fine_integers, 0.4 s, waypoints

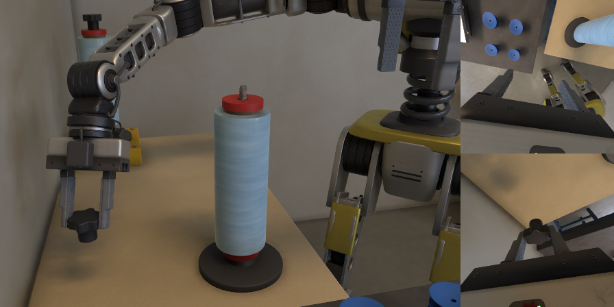R 599 -349 140, 38 20 -91, -47 88 0, 45. L 447 49 381, 0 0 -100, -71 -71 0, 93. Base. Camera 968 138 470, -79 -50 -36, -53 85 0
59857,-34891,14031,-6520,26340,1421,4535,44694,4898,38138,29016,-11985,-4,9308,0,0,0

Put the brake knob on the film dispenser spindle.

52480,-32374,26417,-10913,25089,2432,3236,44689,4902,38147,29019,-11992,-7,9308,-2,-1,1
